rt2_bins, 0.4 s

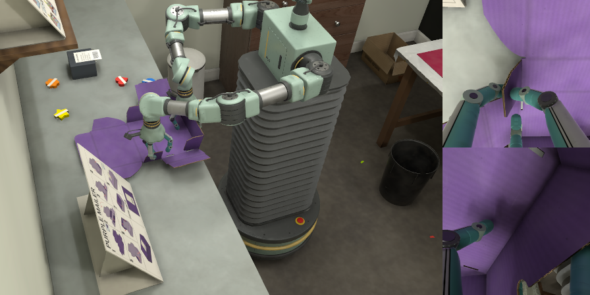R 446 -20 879, -5 11 -99, -100 -1 5, 75, tips 0 -45 146, 40 23 146, -40 23 147. L 633 126 917, 1 -1 -100, 52 -85 1, 33, tips 0 -1 143, 10 -12 145, -48 -28 146. Base. Camera 933 1374 2269, -29 -63 -72, -93 36 6

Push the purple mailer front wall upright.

0 128 128 128 128 128 128 106 128 128 128 128 128 129 128 128 128 102 119 134 128 112 131 192 128 128 128 128 128 128 128 128 128 128 128 128
